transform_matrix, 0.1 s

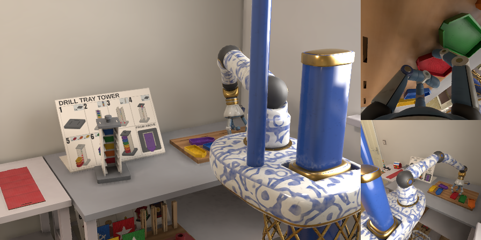R 540 -239 30, -27 3 -96, -96 10 28, 52, tips 0 28 103, 33 16 147, -34 16 147. Base. Camera -951 909 688, 83 -47 -29, -50 -87 -2
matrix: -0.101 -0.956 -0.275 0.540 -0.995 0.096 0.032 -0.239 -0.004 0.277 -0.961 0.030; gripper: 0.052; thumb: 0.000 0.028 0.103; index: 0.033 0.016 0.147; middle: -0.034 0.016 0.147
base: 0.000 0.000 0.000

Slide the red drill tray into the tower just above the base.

matrix: -0.101 -0.956 -0.274 0.540 -0.995 0.096 0.032 -0.239 -0.004 0.276 -0.961 0.029; gripper: 0.037; thumb: 0.000 0.028 0.102; index: 0.010 0.014 0.141; middle: -0.010 0.015 0.141
